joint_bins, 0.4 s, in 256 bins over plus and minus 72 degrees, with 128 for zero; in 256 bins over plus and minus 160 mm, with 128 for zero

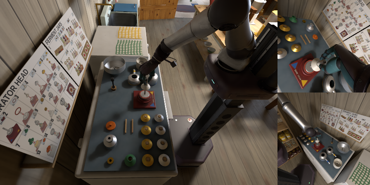R joints -33 54 -54 123 -63 -58 51, 487 -6 198, 4 -2 -100, 87 49 3, 11, tips 15 30 124, 24 56 125, 6 57 126, -10 43 56, -22 42 51. Torso joints 882. Base. Camera 562 585 801, -4 -64 -77, -100 1 4

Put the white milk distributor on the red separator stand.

132 140 135 125 141 124 120 0 128 128 128 128 128 128 128 128 128 128 128 128 128 128 128 128 128 128 128
